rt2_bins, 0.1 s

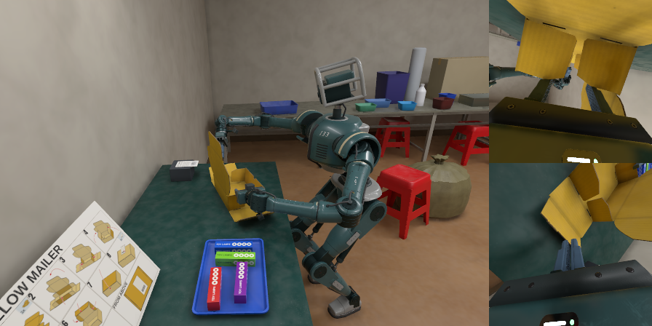R 533 -283 95, 16 64 -75, 30 70 65, 5. L 508 109 82, 1 -97 -26, 100 1 -1, 63. Base. Camera 765 1159 672, -22 -89 -39, -97 26 -4

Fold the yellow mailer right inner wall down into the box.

0 131 127 118 132 126 131 238 128 128 128 128 128 128 108 128 128 128
